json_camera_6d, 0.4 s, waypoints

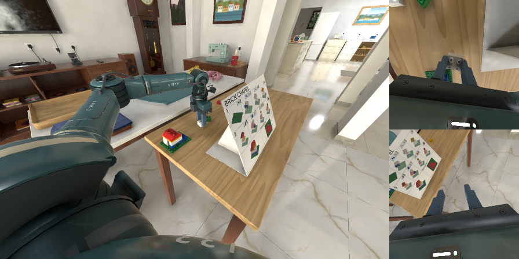R 509 4 132, 11 6 99, 99 9 -11, 45. L 35 -39 636, 9 76 64, 51 52 -69, 30. Base. Head 38 37. Camera 1200, 0 -80 -61
{"right": {"position": [0.509, 0.004, 0.132], "rotation": [0.099, -0.994, 0.046, 0.990, 0.093, -0.110], "gripper": 0.045}, "left": {"position": [0.035, -0.039, 0.636], "rotation": [0.857, -0.386, 0.341, 0.507, 0.518, -0.689], "gripper": 0.030}, "base": [0.000, 0.000, 0.000], "head": [0.667, 0.651]}

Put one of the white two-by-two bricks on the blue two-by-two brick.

{"right": {"position": [0.509, 0.004, 0.132], "rotation": [0.099, -0.994, 0.046, 0.989, 0.094, -0.111], "gripper": 0.045}, "left": {"position": [-0.044, -0.052, 0.591], "rotation": [0.702, -0.499, 0.508, 0.708, 0.417, -0.570], "gripper": 0.018}, "base": [0.000, 0.000, 0.000], "head": [0.666, 0.651]}
